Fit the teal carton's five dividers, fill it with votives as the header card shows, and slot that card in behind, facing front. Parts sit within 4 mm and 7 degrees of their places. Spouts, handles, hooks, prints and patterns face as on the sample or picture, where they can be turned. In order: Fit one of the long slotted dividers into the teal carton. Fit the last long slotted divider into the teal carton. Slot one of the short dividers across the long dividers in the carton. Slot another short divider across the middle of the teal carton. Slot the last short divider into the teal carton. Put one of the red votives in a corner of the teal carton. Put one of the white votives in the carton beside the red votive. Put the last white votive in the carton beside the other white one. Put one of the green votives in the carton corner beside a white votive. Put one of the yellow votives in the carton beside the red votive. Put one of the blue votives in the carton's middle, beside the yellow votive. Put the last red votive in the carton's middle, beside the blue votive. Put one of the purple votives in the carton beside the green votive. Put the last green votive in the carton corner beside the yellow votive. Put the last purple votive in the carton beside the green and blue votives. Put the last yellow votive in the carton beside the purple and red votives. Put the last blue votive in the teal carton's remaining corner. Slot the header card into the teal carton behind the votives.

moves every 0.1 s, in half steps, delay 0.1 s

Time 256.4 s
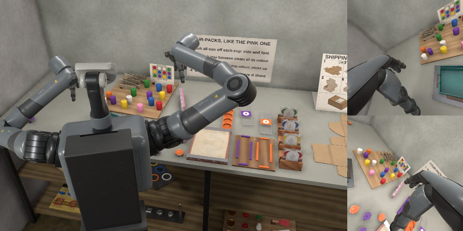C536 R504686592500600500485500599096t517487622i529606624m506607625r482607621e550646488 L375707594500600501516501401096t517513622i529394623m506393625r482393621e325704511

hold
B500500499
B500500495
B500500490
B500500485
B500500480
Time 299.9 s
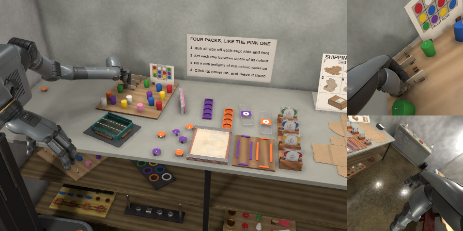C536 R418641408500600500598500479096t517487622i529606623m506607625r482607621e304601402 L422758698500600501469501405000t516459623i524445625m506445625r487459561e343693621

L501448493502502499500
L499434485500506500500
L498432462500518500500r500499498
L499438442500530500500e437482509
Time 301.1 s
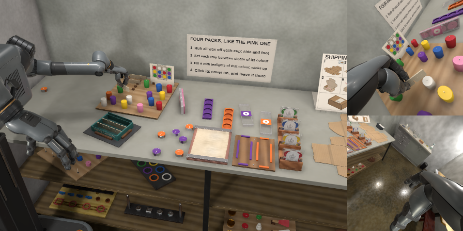C536 R418641408500600500598500479096t517487622i529606623m506607625r482607621e304601402 L422739662503600502419504442000t516459623i524445625m506445625r486458556e314685621

L499504426499538498500
L499504426499536498500
L497504427500536500500
L497504427500538500500
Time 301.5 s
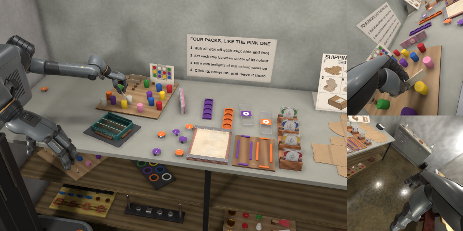C536 R418641408500600500598500479096t517487622i529606623m506607625r482607621e304601402 L422740647504600502407505463000t516459623i524445625m506445625r486458556e310682621

L497504425499538498500
L498504424499538498500
L499504426499538498500
L497504427497536499500
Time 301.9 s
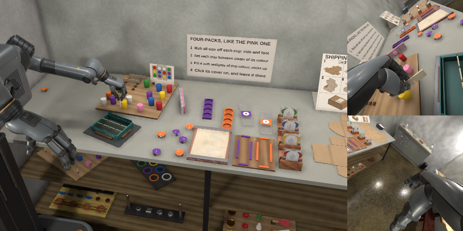C536 R418641408500600500598500479096t517487622i529606623m506607625r482607621e304601402 L422741629505600501400505495000t516459623i524445625m506445625r486458556e307675625

L499504426499536498500
L499504426500538500500
L499504426500538500500
L497506427499538498500
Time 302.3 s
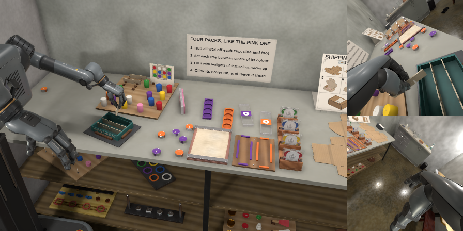C536 R418641408500600500598500479096t517487622i529606623m506607625r482607621e304601402 L422742615506600500402506519000t516459623i524445625m506445625r486458556e309671628

L498512428499536498500
L499516430499534498500
L500522439500530500500
L500528453500524500500
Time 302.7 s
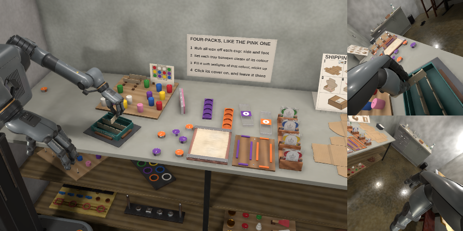C536 R418641408500600500598500479096t517487622i529606623m506607625r482607621e304601402 L421746597506600498412506547000t516459623i524445625m506445625r486458556e318667633

L499528473500514500500
L501522488499506498500
L500512496
hold
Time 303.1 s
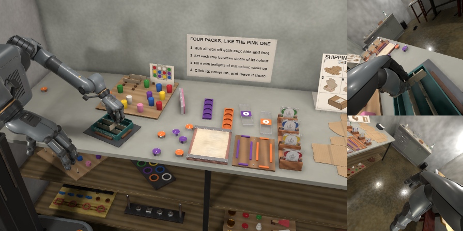C536 R418641408500600500598500479096t517487622i529606623m506607625r482607621e304601402 L421751594507600497415507552000t516459623i524445625m506445625r486458556e321669633

hold
hold
L502502499500502500500
L503506496502504499500
L504508495502506499500
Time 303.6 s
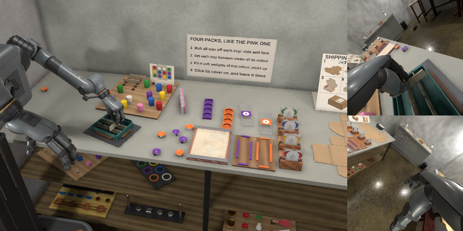C536 R418641408500600500598500479096t517487622i529606623m506607625r482607621e304601402 L421751593507600497415507553000t516459623i524445625m506445625r486458556e321669633

L503508496
L502510499t502483493m500510495
L499512498
L499512498
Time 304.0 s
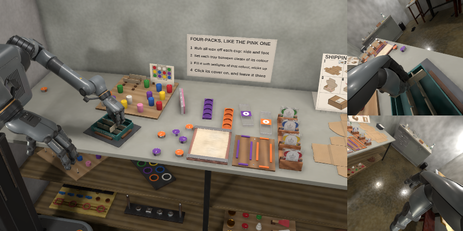C536 R418641408500600500598500479096t517487622i529606623m506607625r482607621e304601402 L422753593507600498417507555000t516459623i524445625m506445624r486458556e323670633

L500510500
L501506502
hold
hold
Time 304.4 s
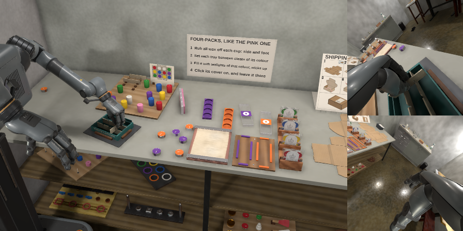C536 R418641408500600500598500479096t517487622i529606623m506607625r482607621e304601402 L422755593507600498417507555000t516459623i524445625m506445624r486458556e323671633

L500502500502502499500
L500504500505502497500
L499508498
L499512498
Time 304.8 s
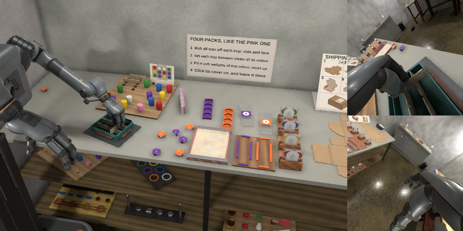C536 R418641408500600500598500479096t517487622i529606623m506607625r482607621e304601402 L422756593508600500417507556000t516459623i524445625m506445624r486458556e322673632

L500514500
L500516500
L500516500
L500514500
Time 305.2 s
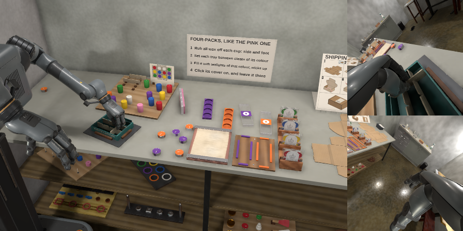C536 R418641408500600500598500479096t517487622i529606623m506607625r482607621e304601402 L422759593508600500417507556000t516459623i524445625m506446624r486458556e323674631

L500508500
L500504500
hold
hold
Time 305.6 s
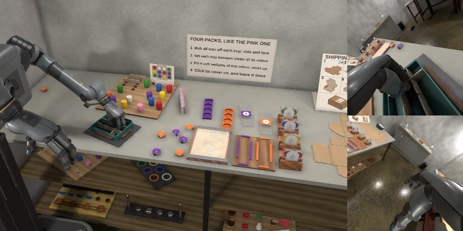C536 R418641408500600500598500479096t517487622i529606623m506607625r482607621e304601402 L422760592508600500417507556000t516460623i524445624m506445624r486458556e323675631

Lt501491497i500505498m500505498
L501504502t501500500i500501500m500501500
Lt500501500i500499500m500499500
Lt500501500i500498500m500498500
Lt500501500i500497500m500497500
L500498500t500502500i500497500m500497500
L500482500t500506500i500495500m500495500r500501504
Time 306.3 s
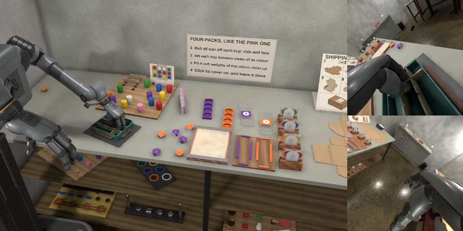C536 R418641408500600500598500479096t517487622i529606623m506607625r482607621e304601402 L422760593508600500417507556002t516462624i524443625m506443625r486458556e323675631

L499464503i500497500r500502506
L500448513500494500500r500503507
L501440531500486500500r500501506
L502450555500476500500r500500504
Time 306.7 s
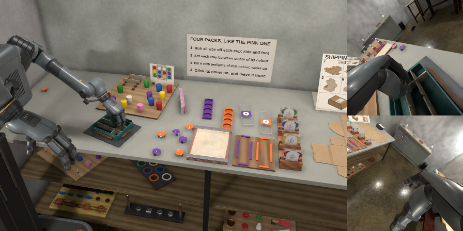C536 R418641408500600500598500479096t517487622i529606623m506607625r482607621e304601402 L422752595508600500416507553012t516467624i525439625m506439625r487460563e320669633

L504468577500466500500t501501500r500499503
L505482586499462498500
L506492588499462498500
L505498586499462498500
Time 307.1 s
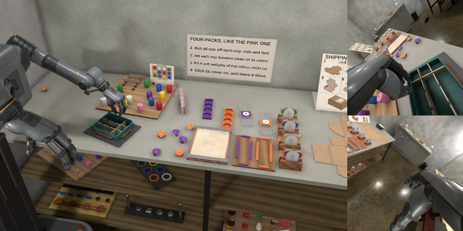C536 R418641408500600500598500479096t517487622i529606623m506607625r482607621e304601402 L423745611509600502405508531013t517468624i525439625m506438625r487460566e312670630

L505500586502462499500
L505500586502462499500
L506500585501464497500
L505500586499464498500
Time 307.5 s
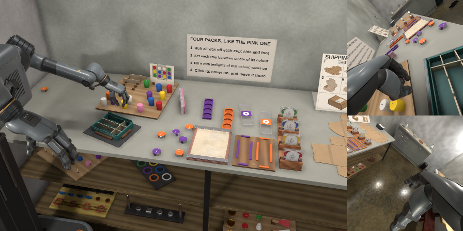C536 R418641408500600500598500479096t517487622i529606623m506607625r482607621e304601402 L424745628509600504401509506013t517468624i525439625m506438625r487459566e310675626

L505500586500462500500
L506500585502462499500
L506500585502462499500
L505500583502462499500
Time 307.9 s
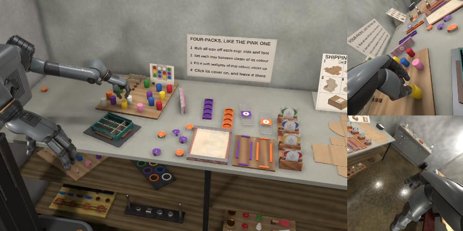C536 R418641408500600500598500479096t517487622i529606623m506607625r482607621e304601402 L425745647509599505403510478013t517468624i525439625m506438625r487459566e311682622

L505500586502464499500
L505500586502464499500
L506500585501462497500
L506498585501462497500
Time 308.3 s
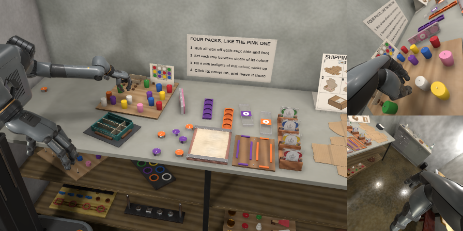C536 R418641408500600500598500479096t517487622i529606623m506607625r482607621e304601402 L426745668508599508414511449013t517468624i525439625m506438625r487459566e319690619

L507498587500462500500
L507498587500462500500
L507498587502462499500
L507500587502464499500e561502508
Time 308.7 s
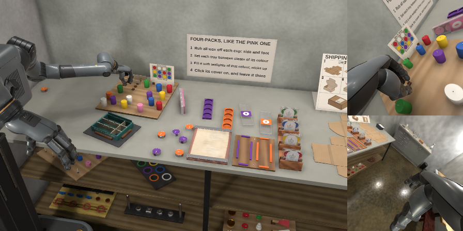C536 R418641408500600500598500479096t517487622i529606623m506607625r482607621e304601402 L426744684506599508430511429013t517468624i525439625m506438625r487459567e327692620

L507500587502464499500e567494512
L506502585502464499500
L506508580503464501500
L505518570503470501500
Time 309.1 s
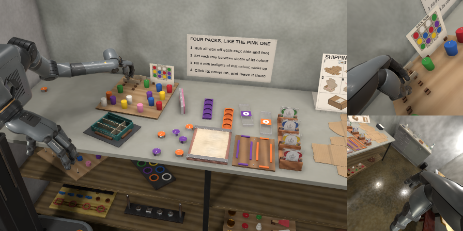C536 R418641408500600500598500479096t517487622i529606623m506607625r482607621e304601402 L427746705505599510455511411013t517468624i525439625m506438625r487459567e347691622

L505522556504476498500
L503524535504486498500
L501518515503494501500
L500510504
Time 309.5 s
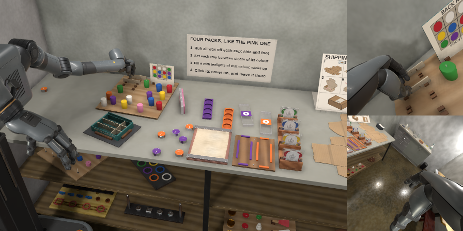C536 R418641408500600500598500479096t517487622i529606623m506607625r482607621e304601402 L428751715503599511469511406013t517468624i525439625m506438625r487459567e358689622

hold
hold
hold
hold
L500510500
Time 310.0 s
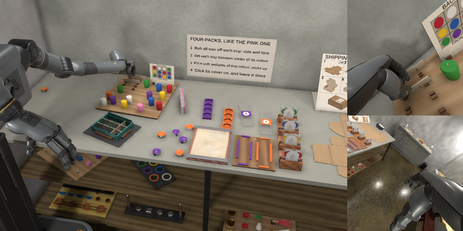C536 R418641408500600500598500479096t517487622i529606623m506607625r482607621e304601402 L428752715503599511469512406013t517468624i525439625m506438625r487459567e359689622

L500522500499502498500
L500526500
L498522501t500497500i500503500m500503500
L500518500t500495500i500505500m500505500
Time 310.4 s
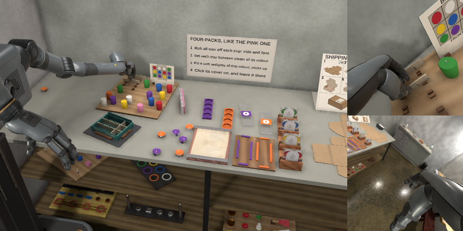C536 R418641408500600500598500479096t517487622i529606623m506607625r482607621e304601402 L428755715504599511469511406013t517468624i525439625m506438625r487459567e361689621

L499516498t500495500i500505500m500505500
Lt500495500i499506500m500505500
Lt500495500i499506500m500505500
L500500500t500495500m500505500
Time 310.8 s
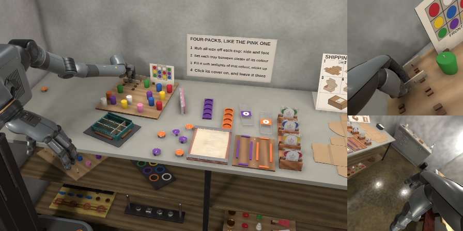C536 R418641408500600500598500479096t517487622i529606623m506607625r482607621e304601402 L428759715504599511469511406002t517463624i524445625m506444625r487459567e363689620

Lt500496499i500503499m500502499
Lt501489496i500505497m500504497r500500498
Lt502483493i499508496m500507496r500500497
Lt502482492i499509496m500508496
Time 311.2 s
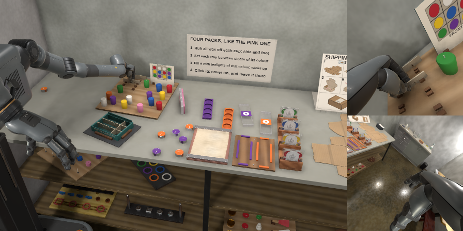C536 R418641408500600500598500479096t517487622i529606623m506607625r482607621e304601402 L428759715504599511469512406000t517462624i524446625m506446625r487459566e363689620

Lt502482493i499511496m500509496r500500497
L500496500r500500497
L500484500
L500468500i499510496m500508496r500500497
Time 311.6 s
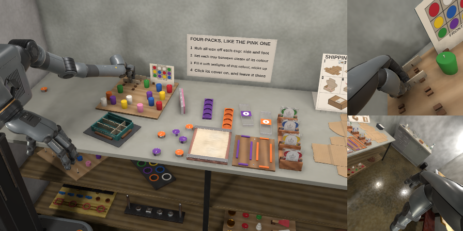C536 R418641408500600500598500479096t517487622i529606623m506607625r482607621e304601402 L428759715504599511469511406000t517461623i524447625m506447624r487459562e363689620

L499450494500502500500
L498436483500506500500
L495432460500518500500r500499498
L490436435500530500500
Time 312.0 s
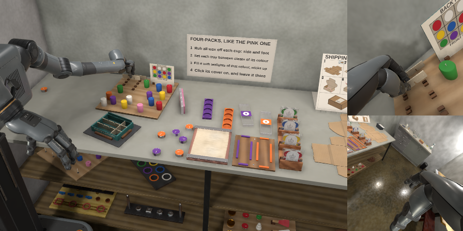C536 R418641408500600500598500479096t517487622i529606623m506607625r482607621e304601402 L428749714504599511467512406000t517461623i524447625m506447624r487459559e355690622

L487456421498534501500
L487478416498536501500t503482493r500499498e412500497
L488494413497538499500
L488502413497540499500
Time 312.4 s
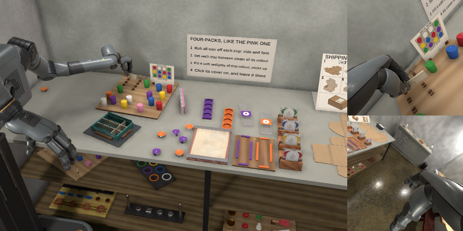C536 R418641408500600500598500479096t517487622i529606623m506607625r482607621e304601402 L426738698506599511446512417000t517461623i524447625m506447624r487458557e335692621

L489506415497540499500
L489506415500538500500
L488506413500538500500
L486506414497538499500
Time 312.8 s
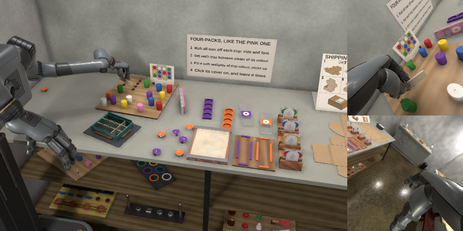C536 R418641408500600500598500479096t517487622i529606623m506607625r482607621e304601402 L424739679509599509424513436000t517461623i524447625m506447624r486458556e320690619

L487506416497538499500
L489506415500540500500
L489506415500540500500
L489506415498538501500
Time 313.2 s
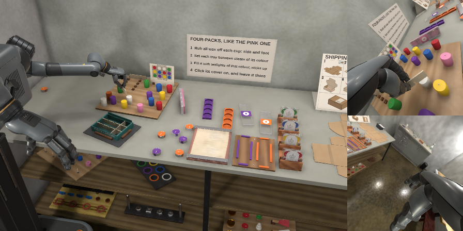C536 R418641408500600500598500479096t517487622i529606623m506607625r482607621e304601402 L421739661511599507409513460000t517461623i524447625m506447624r486458556e310686618

L489504415497538499500e473456517
L489504415497538499500
L488506418500538500500
L488506418500538500500
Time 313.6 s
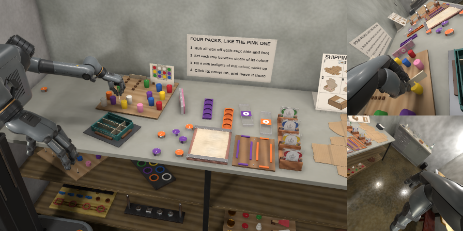C536 R418641408500600500598500479096t517487622i529606623m506607625r482607621e304601402 L419740642512599503402512488000t517461623i524447625m506447624r486458556e303677621

L487504416498538501500
L489502415498538501500
L490504417500538500500
L488508418500538500500
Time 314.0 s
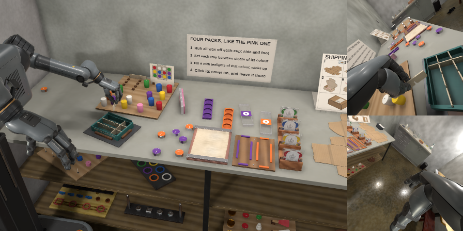C536 R418641408500600500598500479096t517487622i529606623m506607625r482607621e304601402 L417741624512599500402512516000t517461623i524447625m506447624r486458556e303669625

L489510420499536498500
L491514423498536501500
L492522434498530501500
L495528448500524500500
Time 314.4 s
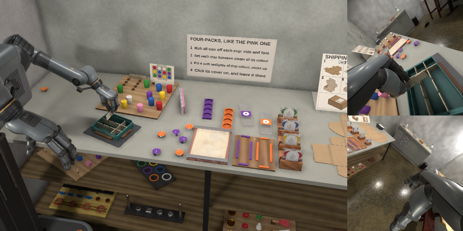C536 R418641408500600500598500479096t517487622i529606623m506607625r482607621e304601402 L414744606512599497410512542000t517461623i524447625m506447624r486458556e307663631

L497528468500514500500
L499522485500506500500
L498514496
hold
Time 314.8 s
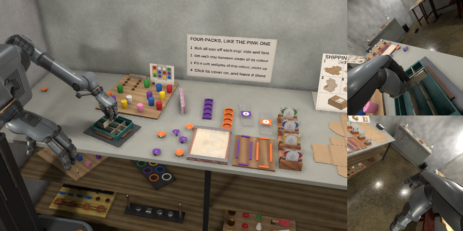C536 R418641408500600500598500479096t517487622i529606623m506607625r482607621e304601402 L414750598511599496416512553000t517461623i524447625m506447624r486458556e312664632

hold
hold
L501502497498502501500
L501506497500504504500
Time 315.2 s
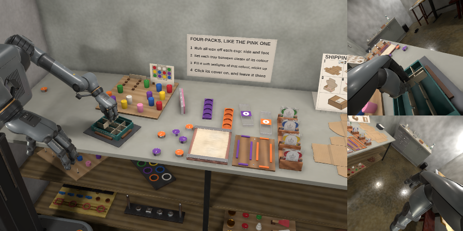C536 R418641408500600500598500479096t517487622i529606623m506607625r482607621e304601402 L413750598511599495416512553000t517461623i524447625m506447624r486458556e312664633

L502510499501506506500
L502512499
L502510499
L500510500
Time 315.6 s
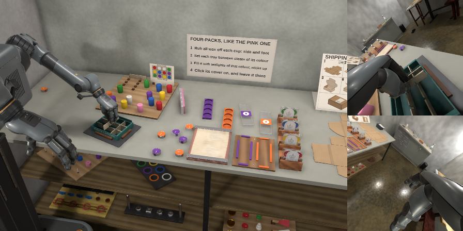C536 R418641408500600500598500479096t517487622i529606623m506607625r482607621e304601402 L414753598508600495417509556000t517461623i524447625m506447624r486458556e316663634

L497510499
L499510498
hold
hold
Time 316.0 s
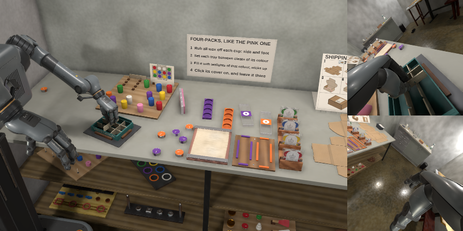C536 R418641408500600500598500479096t517487622i529606623m506607625r482607621e304601402 L414755597508600495417509555000t517461623i524447625m506447624r486458556e316665634

hold
hold
hold
L501502502
L501504502500498500500
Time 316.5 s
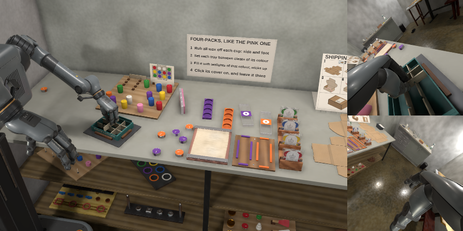C536 R418641408500600500598500479096t517487622i529606623m506607625r482607621e304601402 L414755597508600495417509555000t517461623i524447625m506447624r486458556e316665634

L501508502
L500512500
L500514500
L500516500
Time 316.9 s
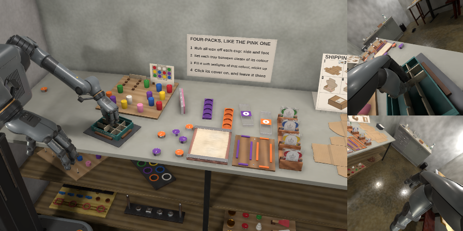C536 R418641408500600500598500479096t517487622i529606623m506607625r482607621e304601402 L414756598508600495417509555000t517461623i524447625m506447624r486458556e316666633

L501516502
L501514502
L500510500
hold
